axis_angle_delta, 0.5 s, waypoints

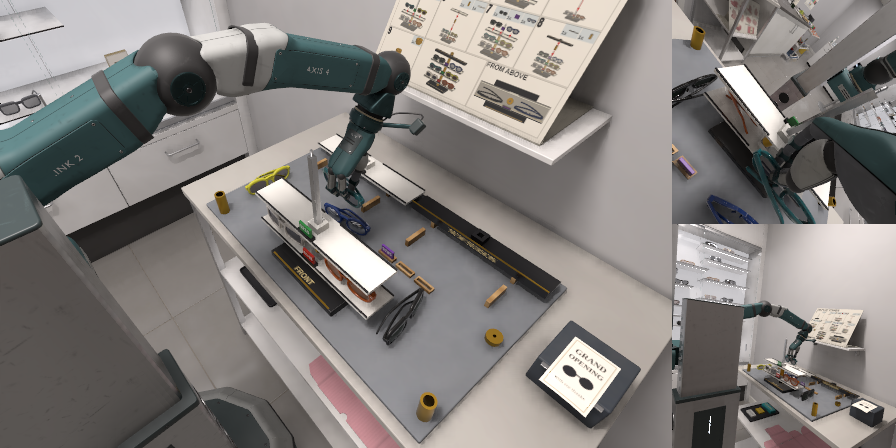R -28 -565 185, 14 -9 -99, -6 99 -10, 2, tips 15 38 125, 21 55 125, 4 54 126. Base. Camera -488 -161 712, 55 -44 -71, -65 -76 -3

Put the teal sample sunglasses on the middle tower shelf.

position: -0.1 0.0 0.0; gripper: 0.0; thumb: 0.0 0.9 -0.2; index: 0.0 -0.5 -0.2; middle: 0.0 -0.4 -0.2
base: 5.0 0.0 -0.1
